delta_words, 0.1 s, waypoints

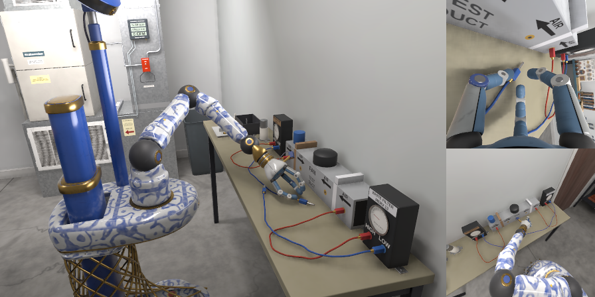R 241 570 1009, 64 54 -54, -35 -42 -84, 28, tips 0 -22 146, 19 11 147, -19 11 147. Base. Camera 610, -2 36 93, 100 5 0

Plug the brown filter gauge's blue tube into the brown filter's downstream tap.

R right 8 down 8 near 8 ccw 1 close 1t500502500i500500500m501500500 B500500500
